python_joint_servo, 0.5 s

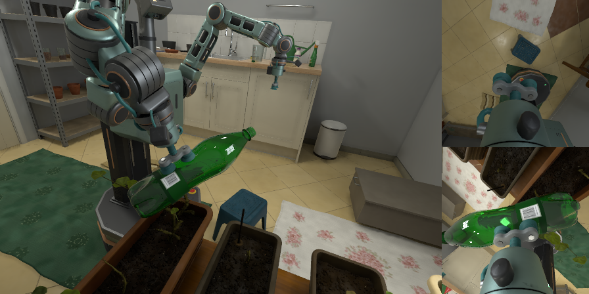R joints 161 8 -47 105 -49 -50 27, 455 -435 850, 20 29 -94, -52 -77 -35, 0. L joints 161 12 7 94 33 -65 -27, 524 320 891, 0 0 -100, 0 -100 0, 40. Torso joints 356. Camera 669 -770 1088, -31 84 -45, 92 37 7
right.servo_j([2.809, 0.133, -0.819, 1.837, -0.854, -0.874, 0.472])
right.gripper.move(0.000)
left.servo_j([2.812, 0.205, 0.124, 1.636, 0.575, -1.132, -0.479])
left.gripper.move(0.040)
torso.move(0.356)

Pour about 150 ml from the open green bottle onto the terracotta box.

right.servo_j([2.757, 0.056, -1.188, 1.981, -0.874, -0.797, 0.483])
left.servo_j([2.815, 0.205, 0.123, 1.636, 0.576, -1.133, -0.480])
